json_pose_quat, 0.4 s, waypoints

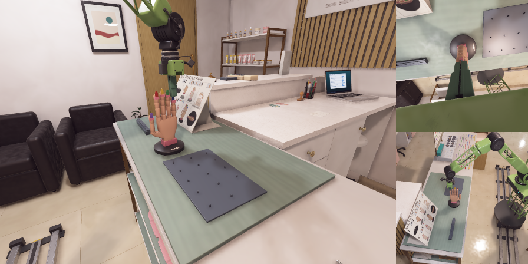R 950 -34 226, -1 0 -100, -38 -92 0, 0. Base. Camera 399 -492 362, 79 49 -37, 52 -85 -3
{"arm": {"position": [0.950, -0.034, 0.226], "rotation": [0.001, 0.981, -0.194, -0.003], "gripper": 0.000}, "base": [0.000, 0.000, 0.000]}

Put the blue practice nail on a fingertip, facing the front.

{"arm": {"position": [0.950, -0.034, 0.225], "rotation": [0.000, 0.981, -0.194, 0.001], "gripper": 0.015}}
